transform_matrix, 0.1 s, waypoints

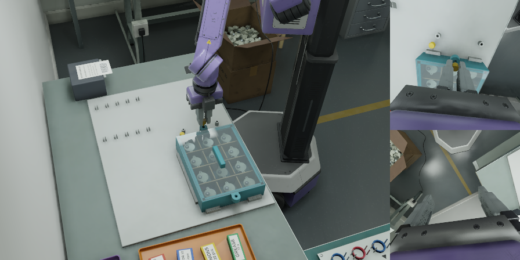R 330 -75 273, 0 0 -100, 0 100 0, 94. L 309 487 98, 0 0 -100, -93 -36 0, 14. Base. Camera 295 1407 1036, 3 -68 -73, -100 -5 1
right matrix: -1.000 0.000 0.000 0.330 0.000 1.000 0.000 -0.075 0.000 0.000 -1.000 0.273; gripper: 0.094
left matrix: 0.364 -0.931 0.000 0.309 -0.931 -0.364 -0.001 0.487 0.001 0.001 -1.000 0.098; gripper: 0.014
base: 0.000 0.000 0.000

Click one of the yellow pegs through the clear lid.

right matrix: -1.000 0.000 0.000 0.330 0.000 1.000 0.000 -0.075 0.000 0.000 -1.000 0.274
left matrix: 0.364 -0.931 -0.002 0.309 -0.931 -0.364 0.004 0.487 -0.005 0.000 -1.000 0.091; gripper: 0.000
